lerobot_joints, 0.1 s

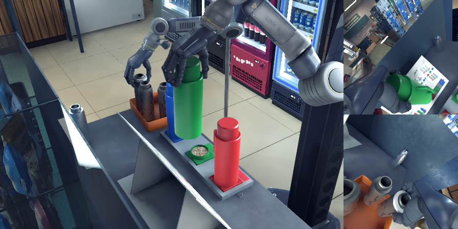R joints 76 37 -62 75 45 -58 -22, 510 -442 146, 0 -1 -100, 100 3 0, 52, tips 14 14 125, 21 82 126, 4 81 125, -12 74 122, -28 77 110. L joints 19 65 -43 90 37 -98 23, 575 96 425, 0 0 -100, -97 26 0, 69, tips 15 -5 125, 21 -88 125, 4 -88 125, -13 -83 122, -26 -81 111. Torso joints 797. Base. Camera 955 801 844, -35 -75 -55, -89 45 -6
{"right_j1.pos": 75.9, "right_j2.pos": 36.7, "right_j3.pos": -62.4, "right_j4.pos": 74.6, "right_j5.pos": 45.0, "right_j6.pos": -58.1, "right_j7.pos": -22.3, "right_grip.pos": 54, "right_thumb_x.pos": 14.2, "right_thumb_y.pos": 13.9, "right_thumb_z.pos": 124.6, "right_index_x.pos": 20.9, "right_index_y.pos": 81.5, "right_index_z.pos": 125.6, "right_middle_x.pos": 3.8, "right_middle_y.pos": 80.5, "right_middle_z.pos": 125.3, "right_ring_x.pos": -12.1, "right_ring_y.pos": 73.9, "right_ring_z.pos": 121.9, "right_little_x.pos": -27.7, "right_little_y.pos": 76.6, "right_little_z.pos": 109.5, "left_j1.pos": 18.9, "left_j2.pos": 64.9, "left_j3.pos": -43.0, "left_j4.pos": 89.6, "left_j5.pos": 36.8, "left_j6.pos": -98.0, "left_j7.pos": 23.1, "left_grip.pos": 71, "left_thumb_x.pos": 14.9, "left_thumb_y.pos": -4.6, "left_thumb_z.pos": 124.6, "left_index_x.pos": 21.3, "left_index_y.pos": -88.4, "left_index_z.pos": 125.2, "left_middle_x.pos": 4.1, "left_middle_y.pos": -87.8, "left_middle_z.pos": 125.3, "left_ring_x.pos": -12.6, "left_ring_y.pos": -82.7, "left_ring_z.pos": 121.6, "left_little_x.pos": -26.4, "left_little_y.pos": -80.9, "left_little_z.pos": 111.3, "t1.pos": 796.8, "forward.pos": 0.0, "left.pos": 0.0, "turn_left.pos": 0.0}

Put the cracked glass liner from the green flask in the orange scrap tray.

{"right_j1.pos": 75.9, "right_j2.pos": 36.8, "right_j3.pos": -62.4, "right_j4.pos": 74.6, "right_j5.pos": 45.0, "right_j6.pos": -58.1, "right_j7.pos": -22.2, "right_grip.pos": 58, "right_thumb_x.pos": 14.2, "right_thumb_y.pos": 11.5, "right_thumb_z.pos": 124.5, "right_index_x.pos": 20.9, "right_index_y.pos": 84.6, "right_index_z.pos": 125.6, "right_middle_x.pos": 3.8, "right_middle_y.pos": 83.6, "right_middle_z.pos": 125.2, "right_ring_x.pos": -12.1, "right_ring_y.pos": 77.5, "right_ring_z.pos": 121.9, "right_little_x.pos": -27.8, "right_little_y.pos": 80.1, "right_little_z.pos": 109.5, "left_j1.pos": 18.9, "left_j2.pos": 65.0, "left_j3.pos": -43.0, "left_j4.pos": 89.6, "left_j5.pos": 36.9, "left_j6.pos": -98.0, "left_j7.pos": 23.1, "left_grip.pos": 56, "left_thumb_x.pos": 15.4, "left_thumb_y.pos": -28.6, "left_thumb_z.pos": 122.6, "left_index_x.pos": 19.6, "left_index_y.pos": -73.6, "left_index_z.pos": 124.5, "left_middle_x.pos": 5.5, "left_middle_y.pos": -79.0, "left_middle_z.pos": 124.5, "left_ring_x.pos": -12.6, "left_ring_y.pos": -83.3, "left_ring_z.pos": 121.6, "left_little_x.pos": -27.9, "left_little_y.pos": -84.0, "left_little_z.pos": 109.3, "t1.pos": 796.8, "forward.pos": 0.0, "left.pos": 0.0, "turn_left.pos": 0.0}
